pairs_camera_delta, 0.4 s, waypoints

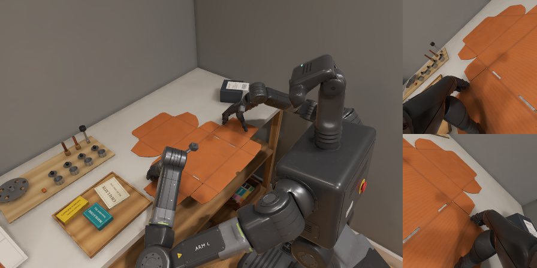R 157 -39 1277, 9 78 62, -81 -31 51, 96, tips 15 -12 123, 21 106 124, 4 107 125, -13 107 122, -28 104 102. L -131 184 1032, 9 79 61, 70 39 -61, 96, tips 15 12 123, 21 -106 124, 4 -107 125, -13 -107 122, -28 -104 102. Base. Camera 1639, -5 -76 -64

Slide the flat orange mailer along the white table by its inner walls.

R: position x=+10 y=+3 z=-9 rotation rx=-0.3 ry=+0.0 rz=-0.4 thumb thumb_x=+0 thumb_y=+0 thumb_z=+0 index index_x=+0 index_y=+0 index_z=+0 middle middle_x=+0 middle_y=-1 middle_z=+0 ring ring_x=+0 ring_y=+0 ring_z=+0 little little_x=+0 little_y=+0 little_z=+0 | L: position x=+10 y=+2 z=-9 rotation rx=-0.2 ry=+0.7 rz=+0.0 thumb thumb_x=+0 thumb_y=+0 thumb_z=+0 index index_x=+0 index_y=+0 index_z=+0 middle middle_x=+0 middle_y=+1 middle_z=+0 | base forward=+0 left=+0 turn_left=+0.0
